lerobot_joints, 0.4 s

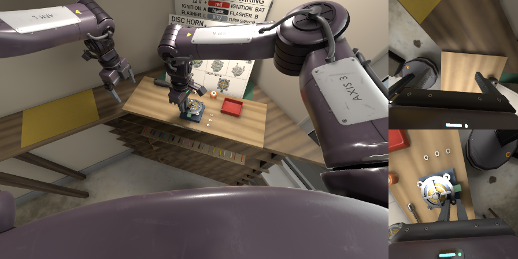R joints 100 3 -112 71 -72 16 101, 534 5 78, 0 0 -100, -84 55 0, 15. L joints 108 22 -130 61 -68 30 15, 625 248 113, 0 0 -100, 92 -39 0, 110. Torso joints 756. Base. Camera 125 -4 590, 50 -5 -86, -9 -100 0
{"right_j1.pos": 99.7, "right_j2.pos": 3.5, "right_j3.pos": -112.3, "right_j4.pos": 71.1, "right_j5.pos": -72.3, "right_j6.pos": 15.7, "right_j7.pos": 101.4, "right_grip.pos": 14, "left_j1.pos": 107.9, "left_j2.pos": 22.4, "left_j3.pos": -130.2, "left_j4.pos": 60.6, "left_j5.pos": -68.2, "left_j6.pos": 30.0, "left_j7.pos": 15.2, "left_grip.pos": 100, "t1.pos": 755.9, "forward.pos": 0.0, "left.pos": 0.0, "turn_left.pos": 0.0}

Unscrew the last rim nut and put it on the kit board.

{"right_j1.pos": 100.2, "right_j2.pos": 3.3, "right_j3.pos": -112.8, "right_j4.pos": 71.1, "right_j5.pos": -72.0, "right_j6.pos": 16.5, "right_j7.pos": 129.7, "right_grip.pos": 0, "left_j1.pos": 108.1, "left_j2.pos": 22.4, "left_j3.pos": -130.2, "left_j4.pos": 60.7, "left_j5.pos": -68.4, "left_j6.pos": 30.2, "left_j7.pos": 15.1, "left_grip.pos": 100, "t1.pos": 753.7, "forward.pos": 0.0, "left.pos": 0.0, "turn_left.pos": 0.0}
